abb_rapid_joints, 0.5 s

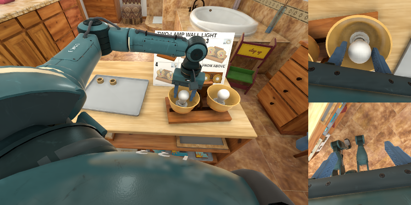R joints 109 52 -85 124 -68 100 -105, 340 -181 284, 0 0 -100, 0 -100 0, 110. L joints 90 42 -94 102 88 -86 -100, 463 174 126, 1 1 -100, -35 94 0, 57. Torso joints 346. Base. Head 38 49. Camera 91 48 511, 52 40 -75, 61 -79 0
T_ROB_R: MoveAbsJ [109.5,51.7,-84.5,124.0,-68.1,100.0,-105.1], vmax, fine, tool0;
T_ROB_R: g_MoveTo 110.0;
T_ROB_L: MoveAbsJ [89.7,41.9,-94.5,101.6,88.3,-85.5,-99.7], vmax, fine, tool0;
T_ROB_L: g_MoveTo 57.3;
Set_torso [345.9];
Set_base [0.0,0.0,0.0];
Set_head [37.6,48.9];

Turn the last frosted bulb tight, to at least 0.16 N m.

T_ROB_R: MoveAbsJ [109.7,51.6,-84.4,123.9,-67.9,100.2,-105.1], vmax, fine, tool0;
T_ROB_L: MoveAbsJ [89.7,41.7,-94.1,101.3,88.8,-86.0,-36.4], vmax, fine, tool0;
Set_torso [344.0];
Set_base [-0.1,0.1,0.0];
